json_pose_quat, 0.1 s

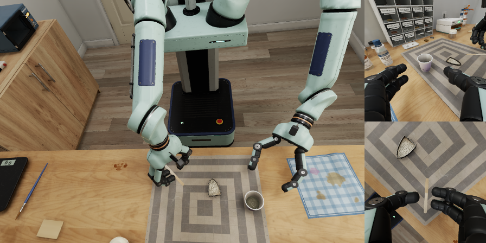R 771 -48 54, 10 10 -99, 70 -72 0, 24, tips 0 -24 158, 15 23 160, -15 23 160. L 791 255 80, 73 -54 -42, -60 -80 0, 88, tips 0 56 177, 15 -54 178, -15 -54 178. Camera 1044 85 744, -57 -14 -81, -5 99 -14
{"right": {"position": [0.771, -0.048, 0.054], "rotation": [0.027, -0.924, -0.375, -0.064], "gripper": 0.024, "thumb": [0.000, -0.024, 0.158], "index": [0.015, 0.023, 0.160], "middle": [-0.015, 0.023, 0.160]}, "left": {"position": [0.791, 0.255, 0.080], "rotation": [0.171, 0.799, -0.266, 0.511], "gripper": 0.088, "thumb": [0.000, 0.056, 0.177], "index": [0.015, -0.054, 0.178], "middle": [-0.015, -0.054, 0.178]}}

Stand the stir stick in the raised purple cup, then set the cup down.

{"right": {"position": [0.780, -0.044, 0.038], "rotation": [0.009, -0.926, -0.377, -0.026], "gripper": 0.025, "index": [0.015, 0.023, 0.161]}, "left": {"position": [0.810, 0.241, 0.061], "rotation": [0.174, 0.787, -0.261, 0.531], "gripper": 0.072, "thumb": [0.000, 0.049, 0.177], "index": [0.015, -0.047, 0.178], "middle": [-0.015, -0.047, 0.178]}}
